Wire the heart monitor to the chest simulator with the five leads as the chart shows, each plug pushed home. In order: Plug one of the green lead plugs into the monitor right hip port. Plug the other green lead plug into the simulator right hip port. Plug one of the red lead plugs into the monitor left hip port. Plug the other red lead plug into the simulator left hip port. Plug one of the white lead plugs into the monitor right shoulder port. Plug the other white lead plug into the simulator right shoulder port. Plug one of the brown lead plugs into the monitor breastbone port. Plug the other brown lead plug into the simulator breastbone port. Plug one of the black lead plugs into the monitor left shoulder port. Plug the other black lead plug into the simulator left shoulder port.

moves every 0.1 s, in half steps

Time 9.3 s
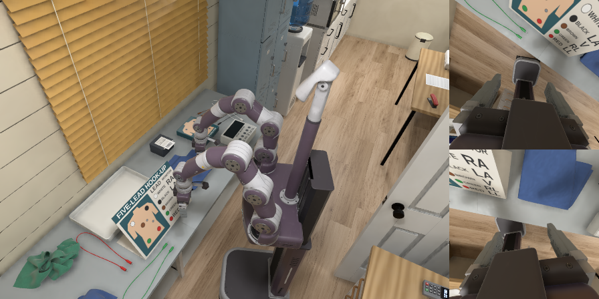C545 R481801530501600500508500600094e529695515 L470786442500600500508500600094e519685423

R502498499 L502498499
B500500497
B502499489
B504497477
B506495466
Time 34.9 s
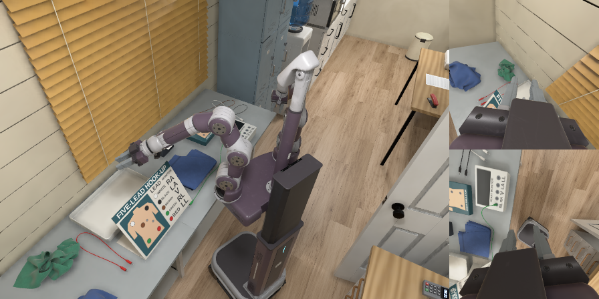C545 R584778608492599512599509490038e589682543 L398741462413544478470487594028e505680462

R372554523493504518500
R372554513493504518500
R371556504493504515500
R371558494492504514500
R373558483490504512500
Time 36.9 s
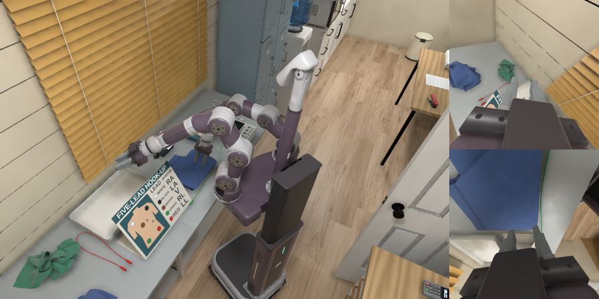C545 R476839551478595476592512462038e524727549 L397741462413544478470487594028e505680462

R483562374489508491500
R493562377489508491500
R499562386492506494500
R502560402495506493500
R499556428495504496500
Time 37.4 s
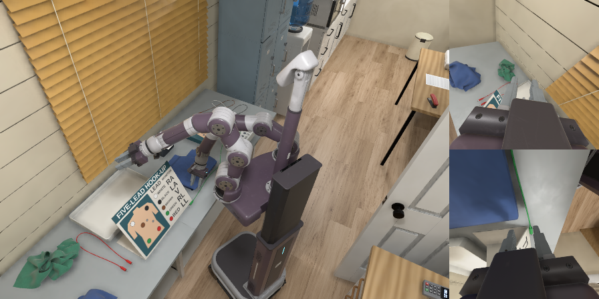C545 R473856521484594471590501456038e515740532 L397741462413544478470487594028e506680462

R492550453497502498500
R490538474
R492526488
R497514495
hold
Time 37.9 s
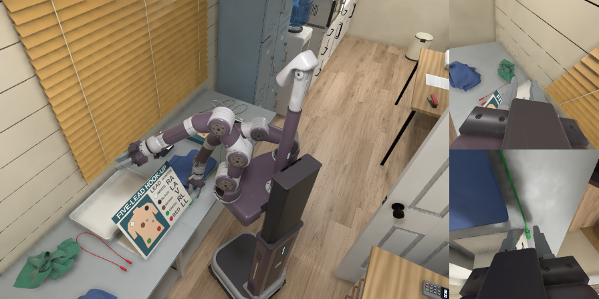C545 R471865514485594470589499455038e513750528 L397741462413544478470487594028e506680462

hold
hold
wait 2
R504498498
R504496498
hold
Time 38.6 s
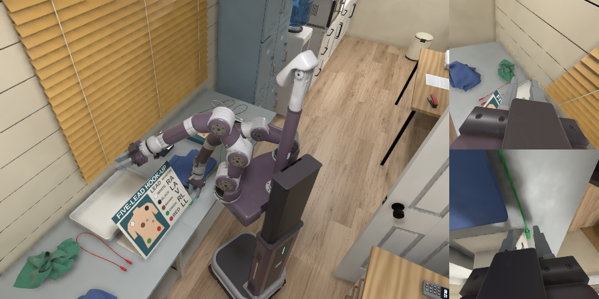C545 R471865513485594470589500455038e513749527 L397741462413544478470487594028e506680462

hold
hold
R503500500500500500490
R503504500
R503506500
R503506502
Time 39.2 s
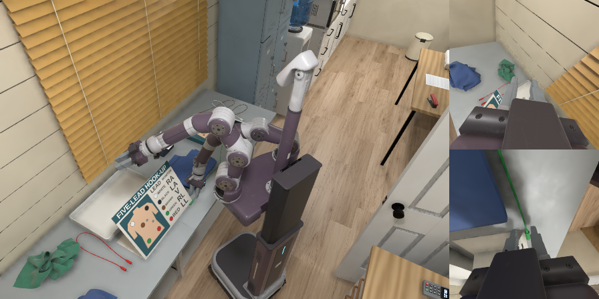C545 R471866513485594470589500455028e513750527 L397741462413544478470487594028e506680462

R503506502
R506508502
R506510502
R504510501
R504510501
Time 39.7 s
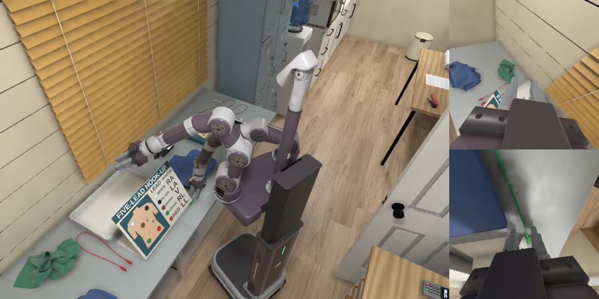C545 R471869514485594470589500455028e513753528 L397741462413544478470487594028e506680462

R503508502
R505508504
R506510502
R506510502
R503498500
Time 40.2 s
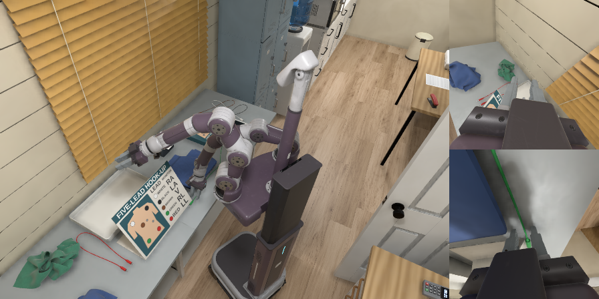C545 R472871515485594470589500455028e513755528 L398741462413544478470487594028e505680462

hold
hold
hold
hold
hold
R501498498500500500472
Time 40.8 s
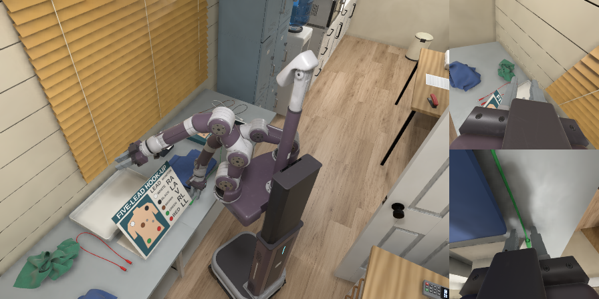C545 R472871515485594470589500455028e513755528 L397741462413544478470487594028e506680462

hold
hold
hold
hold
hold
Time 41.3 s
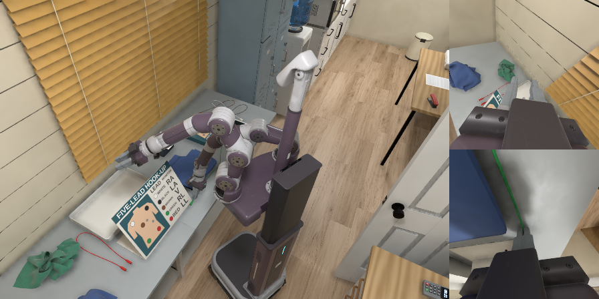C545 R472871514485594470589499455002e513755528 L397741462413544478470487594028e506680462

R516486502 Le507512498
R532474505
R555476508499500502500
R571488511
R574500513
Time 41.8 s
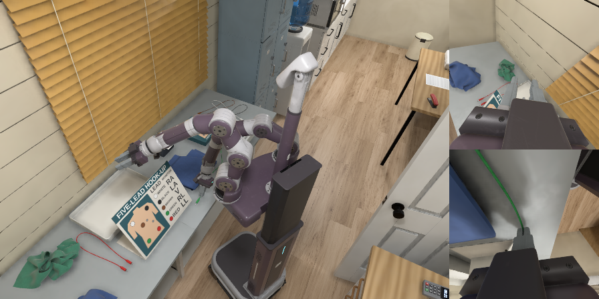C545 R482867516484594469589501454002e517748530 L397741461413544478470487594028e506681462

R564504510500500500500
R543510507
R523514503
R509510502
R504504501500500500526
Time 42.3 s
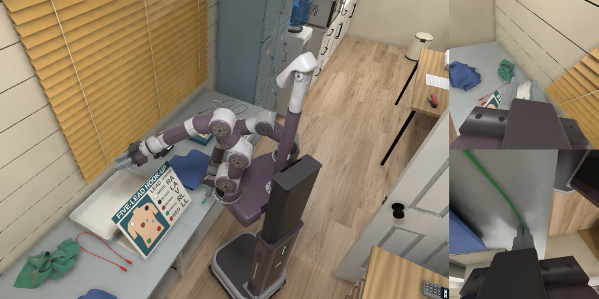C545 R491870518484594469589500455002e521749532 L397741461413544478470487594028e506681462

R503498500
hold
hold
hold
hold
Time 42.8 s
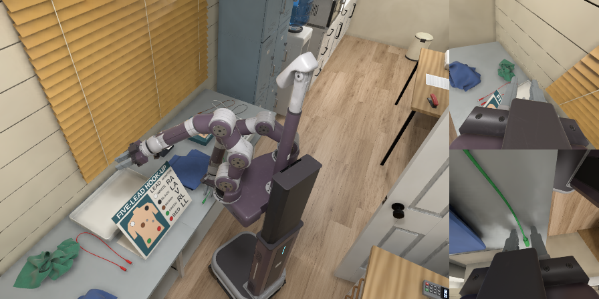C545 R491869518484594469589500454028e521749532 L397741462413544478470487594028e506681462

hold
hold
R500496497495500503510
R498492493488498506500
R493486489480496509500
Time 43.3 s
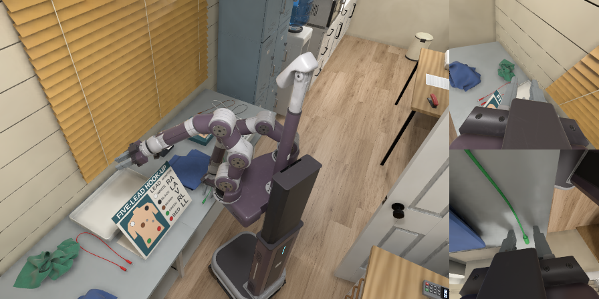C545 R490868517482591464589500455038e522749533 L397741462413544478470487594028e506681462

R491484485472496513500
R489482481466496517500
R491482480463494517500
R489484481465494518500
R491488483466494517500
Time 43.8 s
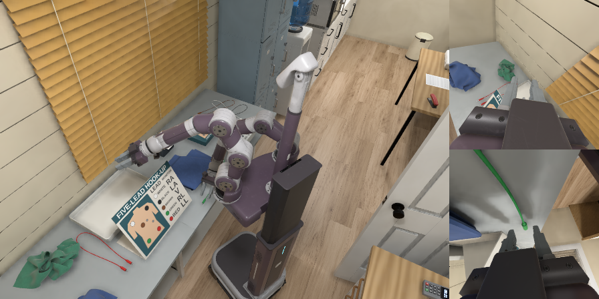C545 R487865512472573438591500459038e525756540 L397741462413544478470487594028e506681462

R496492486474496513500
R498494490484498507500
R501496496491500505500
R503498500496500502500
R503498500
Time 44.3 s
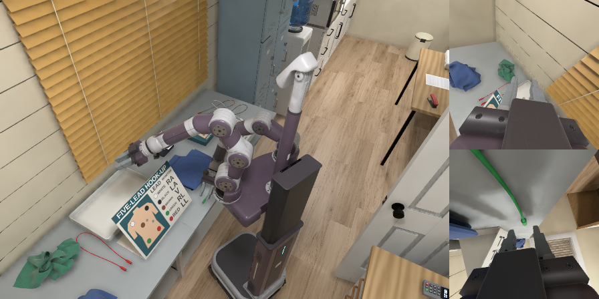C545 R486864510470564430592500461038e526761543 L397741462413544478470487594028e506681462

hold
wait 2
R503500500500500500490
R502502497
R502506497
R502506497
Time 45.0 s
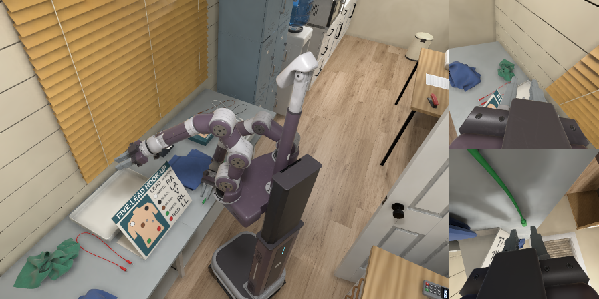C545 R486865510470564430592500461028e525762543 L397741462413544478470487594028e506681462

R502506497
R502506497
R502504497
R502504497
R502504497
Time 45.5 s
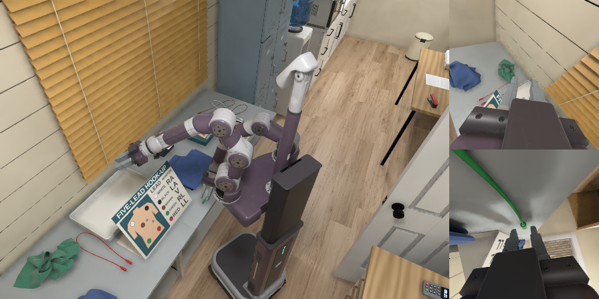C545 R486866509470564430592500461028e525764542 L397741462413544478470487594028e506681462

R501504498
R501504498
R502506497
R502506497
R502504497
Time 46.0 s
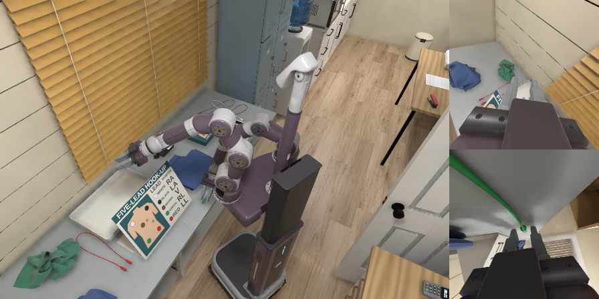C545 R486868508470564430592500461028e525766542 L397741462413544478470487594028e506681462

R502504497
R502504497
R502504497
R502506497
R503498500
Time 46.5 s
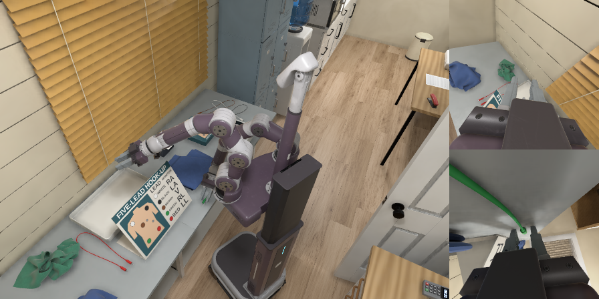C545 R486869508470564430592500461028e525767541 L398741462413544478470487594028e506681462

hold
hold
hold
hold
hold
R502498501500500500472
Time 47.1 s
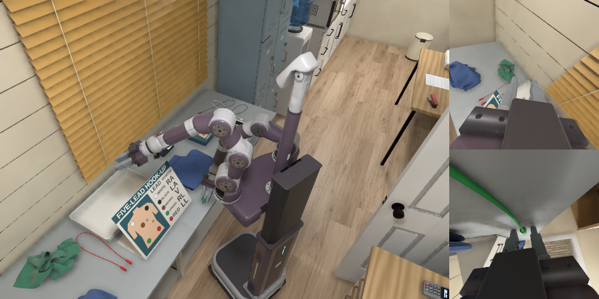C545 R486869508470564430592500461027e525766541 L397741462413544478470487594028e506681462

hold
hold
hold
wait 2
R502472501
R502442504
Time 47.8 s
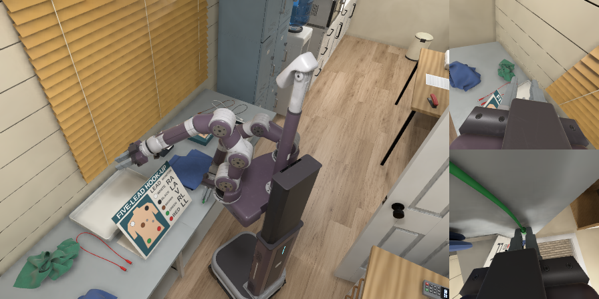C545 R486867508470564430592500460011e525764542 L397741462413544478470487594028e506681462

R503416512504498501500
R502400522510498503500
R500388538516498505500
R500386551523496506500
R501394570531494507500
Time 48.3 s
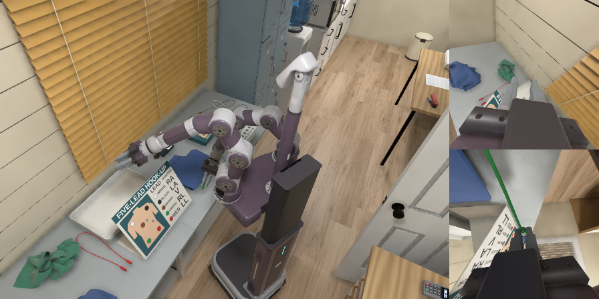C545 R486842516467571438592509462011e530736542 L397741462413544478470487594028e506681462

R498402588535492507500
R496422604539492506500
R494442616545492505500
R495462622547490505500
R496474627549490503500
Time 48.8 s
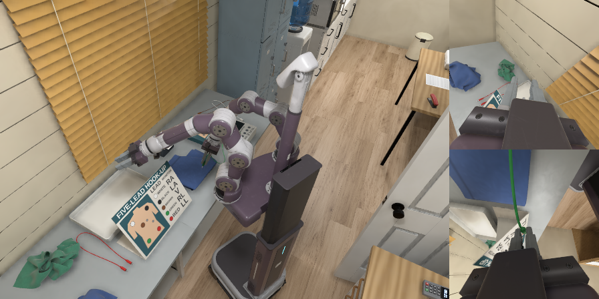C545 R484823543466587464593526475011e539716546 L397741462413544478470487594028e506681462

R496484627550490502500
R495490624550490502500
R495494622550490499500
R496496620549490496500
R495498612547490496500
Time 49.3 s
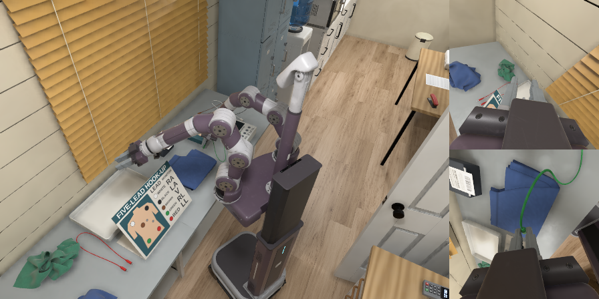C545 R483821576468595500595532498011e539713551 L397741462413544478470487594028e506681462

R497498603542490495500
R499498594538492494500
R497500590535494495500
R498502593533494493500
R499504597535492492500
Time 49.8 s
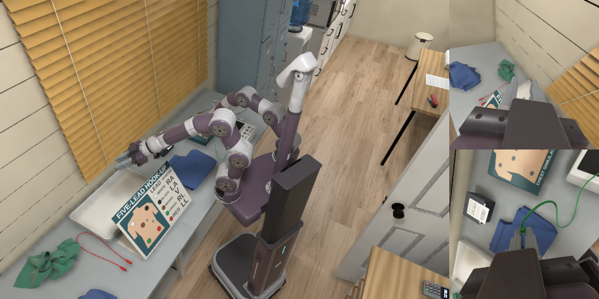C545 R481822598472592526596525514011e536718557 L397741462413544478470487594028e506681462

R498508608536492490500
R496516617537494489500
R496532620537494489500
R494546616534494489500
R496562594529496490500
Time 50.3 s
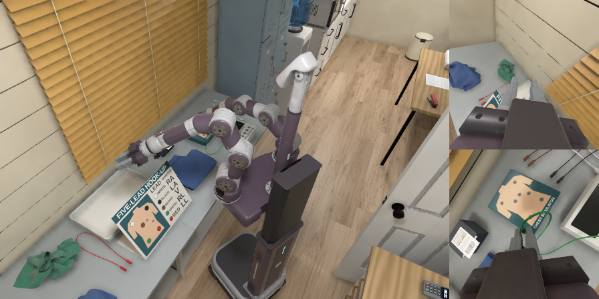C545 R480830630479583552596508527011e534738565 L397741462413544478470487594028e506681462

R498572570523496493500
R501570544515498497500
R501560521508498499500
R501544508506498499500
R502530504
